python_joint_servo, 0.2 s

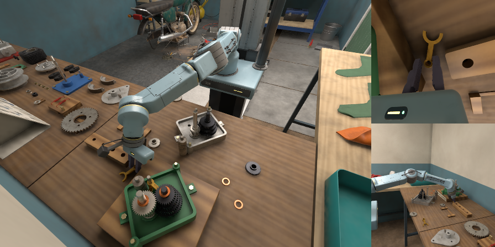R joints -13 76 -57 47 52 66 140, 835 -45 24, 40 2 -92, -14 -99 -8, 23. Torso joints 523. Base. Camera 1006 273 538, -60 -35 -72, -48 88 -3
arm.servo_j([-0.235, 1.332, -0.992, 0.823, 0.901, 1.160, 2.437])
arm.gripper.move(0.023)
torso.move(0.523)
base.move(0.000, 0.000, 0.000)

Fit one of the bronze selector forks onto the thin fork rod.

arm.servo_j([-0.236, 1.330, -0.991, 0.830, 0.903, 1.157, 2.433])
arm.gripper.move(0.000)
